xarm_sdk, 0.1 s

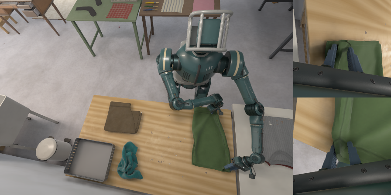R 233 204 835, 8 17 -98, 58 -81 -9, 26. L 648 286 837, 35 -55 -76, -24 -84 49, 26. Base. Camera 715 -148 2035, -41 -17 -90, -15 98 -11
right.set_servo_cartesian([233.1, 204.0, 835.3, -174.6, -9.7, 34.7])
right.set_gripper_position(202)
left.set_servo_cartesian([647.6, 286.2, 836.9, 146.9, -25.2, -0.4])
left.set_gripper_position(204)
base.move(0.0, 0.0, 0.0)

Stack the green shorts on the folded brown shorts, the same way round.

right.set_servo_cartesian([233.5, 207.0, 835.8, -174.6, -9.7, 34.8])
left.set_servo_cartesian([646.9, 289.5, 838.5, 151.6, -25.2, -0.3])
base.move(0.0, -0.3, 0.0)
